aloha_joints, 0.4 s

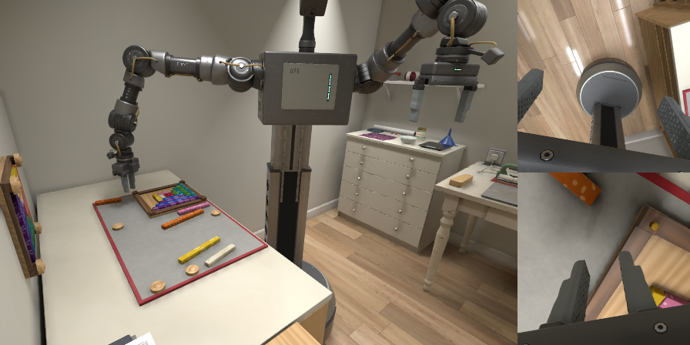R joints 32 102 -111 89 -12 12 12, 70 -732 81, 0 0 -100, -95 32 0, 30. L joints 129 12 -127 79 -72 43 151, 589 182 469, 0 0 -100, 0 -100 0, 110. Torso joints 859. Base. Camera 1197 -325 562, -93 12 -35, 12 99 3
[2.255, 0.210, -2.214, 1.374, -1.252, 0.743, 2.633, 1.00, 0.555, 1.782, -1.931, 1.549, -0.207, 0.204, 0.211, 0.27, 0.859, 0.000, 0.000, 0.000]

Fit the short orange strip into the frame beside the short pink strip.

[2.255, 0.210, -2.214, 1.373, -1.252, 0.743, 2.633, 1.00, 0.458, 1.668, -1.949, 1.186, -0.087, 0.470, -0.241, 0.27, 0.859, 0.000, 0.000, 0.000]
